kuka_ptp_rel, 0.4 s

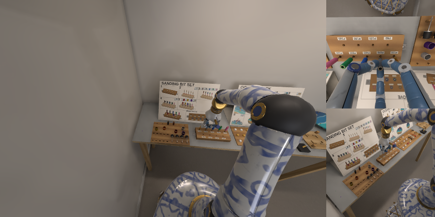R joints 3 28 12 101 -7 52 -64, 518 51 933, 0 0 -100, 25 97 0, 8, tips 0 -13 146, 10 5 146, -11 5 146. Torso joints 517. Base. Camera 15 180 1542, 64 25 -72, 36 -93 0

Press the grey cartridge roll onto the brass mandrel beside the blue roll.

PTP_REL {A1 -0.12, A2 0.98, A3 -0.15, A4 0.40, A5 -0.28, A6 -1.35, A7 0.20}
GRIP(0.0)
